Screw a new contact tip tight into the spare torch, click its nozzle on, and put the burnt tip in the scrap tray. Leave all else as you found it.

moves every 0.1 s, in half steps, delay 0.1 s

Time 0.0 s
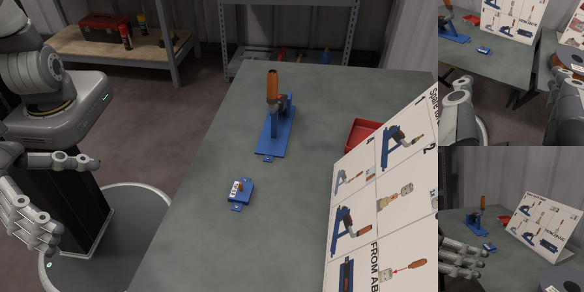C543 R420614343584553490495489401152t500408676i530590678m500590678r470590678e369504416

hold
Ri500503499r500503499
Ri500513494r500513494
Ri500520490r500520490
Ri500527483r500527483
Ri500521485r500521485
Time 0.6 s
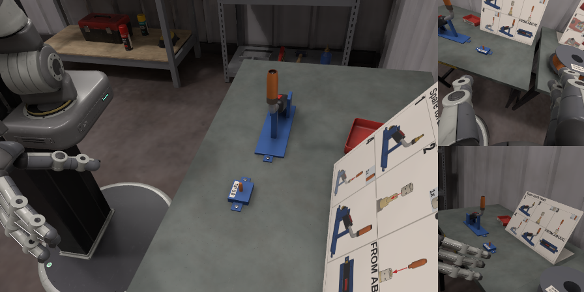C543 R420614343584553490495489401152t500408676i530606671m500590678r470606671e369504416

Ri500514489r500514489
Ri500507494r500507494
hold
Rt500501500m500499500
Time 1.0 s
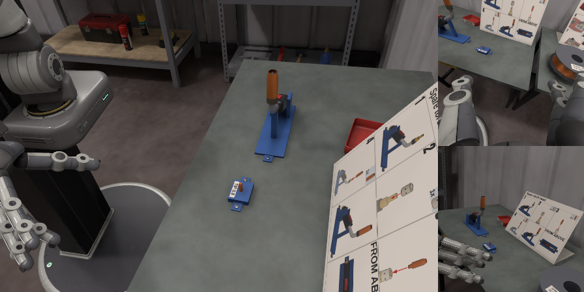C543 R420614343584553490495489401152t500407676i530624657m500590678r470624657e369504416

R511496509500500502500t500509500m500491500
R531488522502500506500t500512500m500488500
R554478539501500510500t500511499m500489499
R573472552501502514500t500509499m500490499
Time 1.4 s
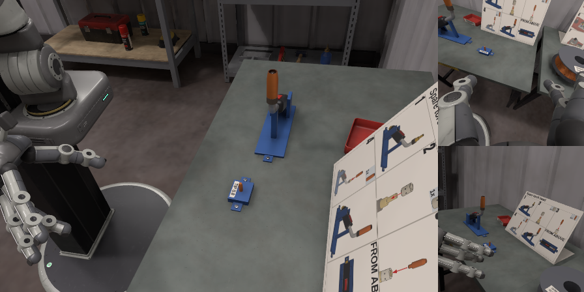C543 R425613347582556491496490401139t500417677i530625657m500579679r470625657e369503420

R584468563501502520500t500507500m500489500
R590464566503502524500t500507500m500488500
R592466566503500524500t500507500m500488500
R590468564503502524500t500507500m500488500
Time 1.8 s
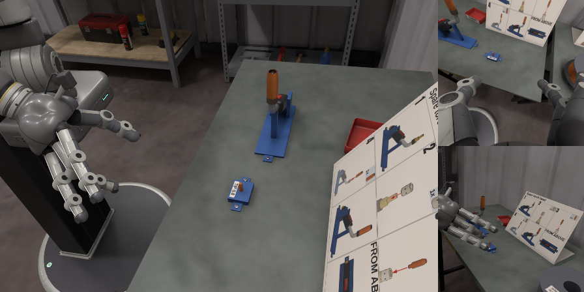C543 R444606360572569491496491400116t500426676i530625657m500566678r470625657e369502442

R590468564502502526500t500508500m500488500e503506550
R594466568503502524500t500508499m500488500e512504533
R594468568503502522500t500509499m500488500e515502515
R594470568503502520500t500509500m500488500e516500499
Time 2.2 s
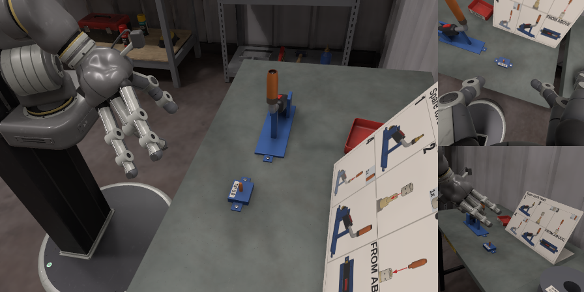C543 R464599375558581491496492400093t500435676i530625657m500551678r470625657e370503453

R594472566503502514500t500509500m500488500e519500485
R594474568504502508500t500510500m500488500
R594476568t500510500m500495500
R592476568t500511500m500495500
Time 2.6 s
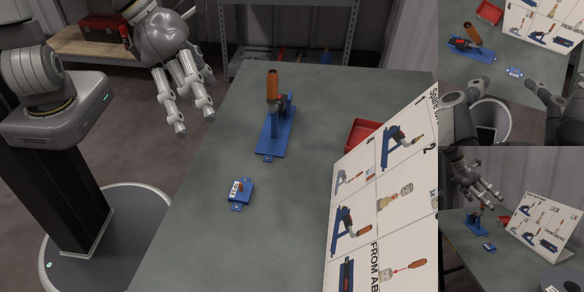C543 R485593390548587492496493400069t500445676i530625657m500537678r470625657e374503450

R588482565502502498500t500512500m500497500
R581488559t500512500m500497500
R573490552t500512500
R569496550t500507499i500498502m500487497r500498502
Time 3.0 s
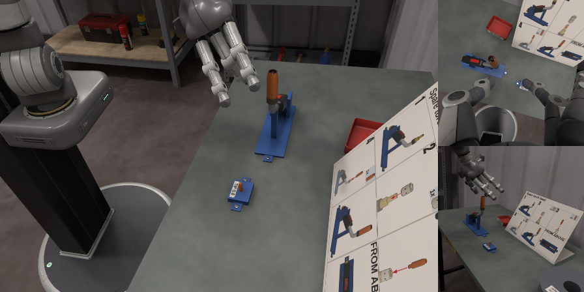C543 R506589405548587492495494400051t500460676i530625657m500533678r470625657e380503432

R565504546t500502500i500501500m500499500r500501500e544516408
R548514535500502498500t500506499i500499501m500494499r500499501e540514438
R527520518t500502500i500500499m500506501r500500499e526510469
R510514507e511504491
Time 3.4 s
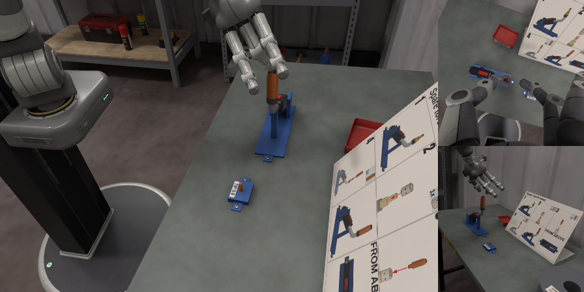C543 R516591413548587492494494400040t500464675i530623658m500528677r470623658e386505418

R502504502i500504496m500505501r500504496
Ri500505496r500505496
hold
hold
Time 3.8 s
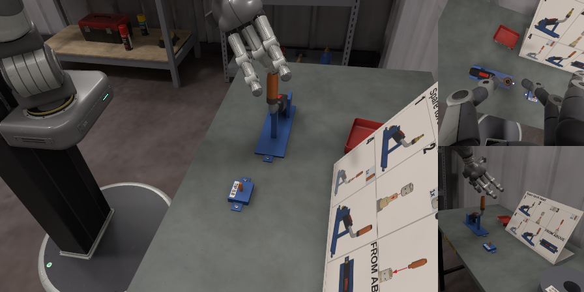C543 R517592413549587492494494400045t500465675i530623659m500533678r470623659e388506417

R500518502t500502500i500501499m500498500r500501499
R502534504500498500500t500504499i500499501m500492498r500499501
R504542504t500502500i500500499m500498500r500500499
R502542502t500506499i500499501m500490498r500499501
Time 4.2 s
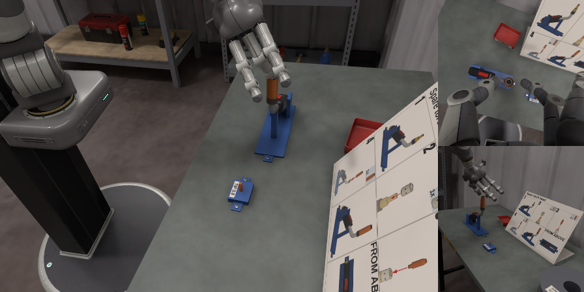C543 R517597414549587492495494400038t500467675i530625657m500529677r470625657e389506416

R500538504t500500501i500501499m500502501r500501499
R498530502m500503501
R498516500i500502498r500502498
Ri500502498r500502498
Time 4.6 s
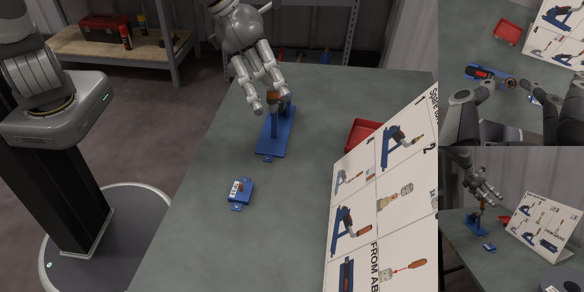C543 R517605414549587492495494400038t500468676i530623658m500529678r470623658e392507414

R500500500
Ri500503497r500503497
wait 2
Rt500509500i500502498m500491500r500502498
R502498500t500504499m500494499
Rt500516495i500499500m500477492r500499500
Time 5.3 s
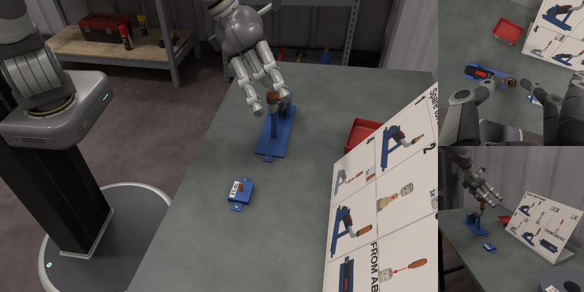C543 R517605414549587492495494400037t500469676i530622659m500529678r470622659e392507414

Rt500505500i500503497m500495500r500503497
Rt500499501m500503502
Rt500511497i500504497m500482494r500504497
Rt500525489i500499501m500461479r500499501
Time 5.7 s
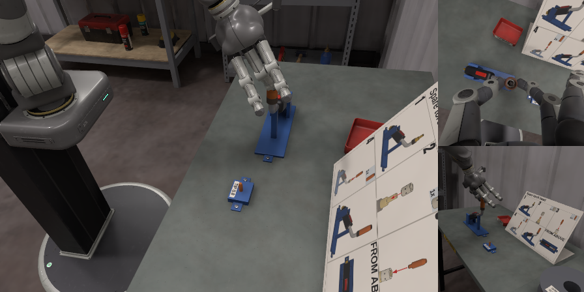C543 R518605414549587492495494400024t500475676i530620661m500522678r470620661e392507414

Rt500532484i500494504m500453470r500494504
Rt500529486i500491507m500457474r500491507
Ri500492506m500457475r500492506
Rt500528487i500492505m500458476r500492505
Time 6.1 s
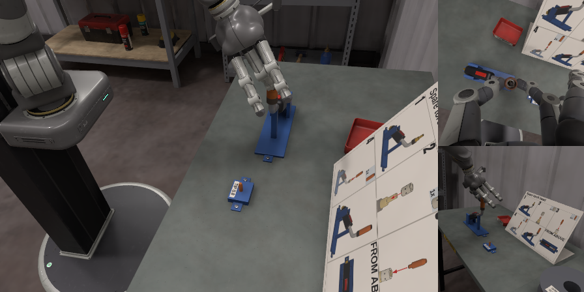C543 R518605414549587492495494400018t500477674i530615665m500519677r470615665e392507414

Ri500492505r500492505
Rt500528488i500492505r500492505
Rt500527488i500492505m500459477r500492505
R500496500
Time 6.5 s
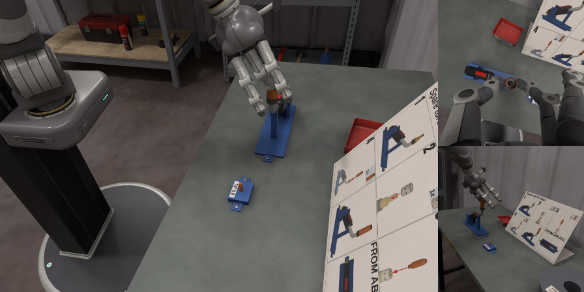C543 R518605414549587492494494400019t500477674i530606671m500519677r470606671e392507414

R500490500
R500484500
R500480500
R498474500m500460478
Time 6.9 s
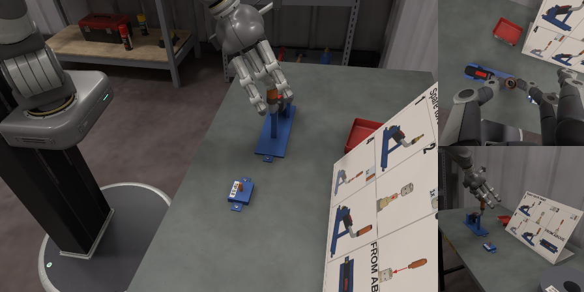C543 R518604414549587492494494400019t500477675i530600675m500519677r470600675e392507414

R498466500t500526489
R498460500
R500450500e486496505
R512442495
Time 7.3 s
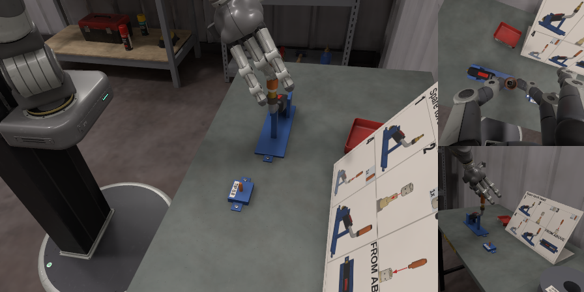C543 R518597414549587492495494400019t500477675i530600675m500519677r470600675e390506416

R533446488
R555470477500502500500
R573502460500506500500
R567536446500506500500
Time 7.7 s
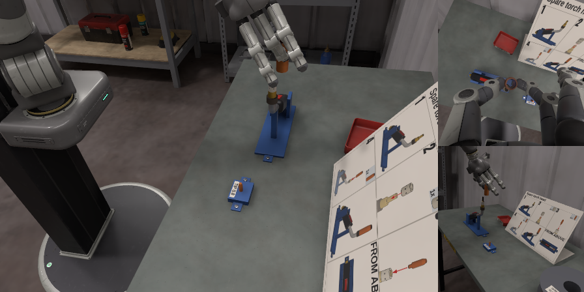C543 R525587412549587492494494400019t500477675i530600675m500519677r470600675e394508412

R546562439500506500500
R522574439500506498500e532530460
R503580442500506498500e518524465
R495588448500508498500t500525489m500461479e514518473
